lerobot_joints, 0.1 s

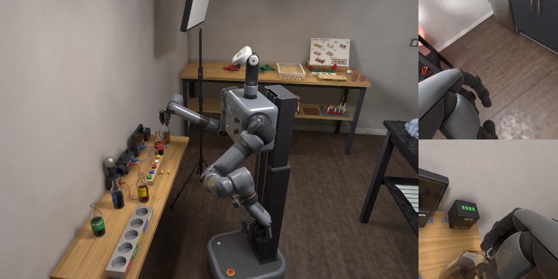R joints -8 23 28 115 0 -87 40, 391 -595 161, 2 -3 -100, 45 -89 4, 19, tips 17 28 123, 25 64 124, 6 64 125, -14 43 56. L joints 47 0 74 114 -70 -104 61, 259 580 250, 26 3 -96, 85 -49 21, 10, tips 17 -28 108, 26 -65 109, 6 -44 75, -13 -41 67. Torso joints 717. Base. Camera 631 1294 1084, -24 -84 -49, -96 28 1
{"right_j1.pos": -8.1, "right_j2.pos": 23.0, "right_j3.pos": 28.1, "right_j4.pos": 115.2, "right_j5.pos": 0.2, "right_j6.pos": -87.0, "right_j7.pos": 40.4, "right_grip.pos": 20, "right_thumb_x.pos": 16.8, "right_thumb_y.pos": 28.0, "right_thumb_z.pos": 123.3, "right_index_x.pos": 25.0, "right_index_y.pos": 63.6, "right_index_z.pos": 124.4, "right_middle_x.pos": 5.6, "right_middle_y.pos": 63.6, "right_middle_z.pos": 124.9, "right_ring_x.pos": -13.5, "right_ring_y.pos": 42.6, "right_ring_z.pos": 56.4, "left_j1.pos": 46.9, "left_j2.pos": 0.3, "left_j3.pos": 74.1, "left_j4.pos": 114.1, "left_j5.pos": -70.1, "left_j6.pos": -104.3, "left_j7.pos": 61.0, "left_grip.pos": 10, "left_thumb_x.pos": 17.0, "left_thumb_y.pos": -28.2, "left_thumb_z.pos": 107.8, "left_index_x.pos": 25.6, "left_index_y.pos": -64.6, "left_index_z.pos": 108.9, "left_middle_x.pos": 5.6, "left_middle_y.pos": -44.0, "left_middle_z.pos": 74.6, "left_ring_x.pos": -13.1, "left_ring_y.pos": -40.5, "left_ring_z.pos": 66.6, "t1.pos": 716.8, "forward.pos": 0.0, "left.pos": 0.0, "turn_left.pos": 0.0}

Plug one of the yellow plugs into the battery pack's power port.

{"right_j1.pos": -8.1, "right_j2.pos": 23.0, "right_j3.pos": 28.1, "right_j4.pos": 115.3, "right_j5.pos": 0.2, "right_j6.pos": -87.1, "right_j7.pos": 40.4, "right_grip.pos": 4, "right_thumb_x.pos": 18.6, "right_thumb_y.pos": 45.0, "right_thumb_z.pos": 118.3, "right_index_x.pos": 24.0, "right_index_y.pos": 55.5, "right_index_z.pos": 122.1, "right_middle_x.pos": 5.6, "right_middle_y.pos": 55.5, "right_middle_z.pos": 121.1, "right_ring_x.pos": -13.4, "right_ring_y.pos": 42.2, "right_ring_z.pos": 56.9, "left_j1.pos": 46.9, "left_j2.pos": 0.4, "left_j3.pos": 74.1, "left_j4.pos": 114.1, "left_j5.pos": -70.0, "left_j6.pos": -104.3, "left_j7.pos": 61.0, "left_grip.pos": 10, "left_thumb_x.pos": 16.9, "left_thumb_y.pos": -28.1, "left_thumb_z.pos": 107.8, "left_index_x.pos": 25.5, "left_index_y.pos": -65.0, "left_index_z.pos": 108.5, "left_middle_x.pos": 5.6, "left_middle_y.pos": -44.0, "left_middle_z.pos": 74.2, "left_ring_x.pos": -13.3, "left_ring_y.pos": -40.9, "left_ring_z.pos": 66.5, "t1.pos": 716.8, "forward.pos": -0.1, "left.pos": 0.0, "turn_left.pos": 0.0}
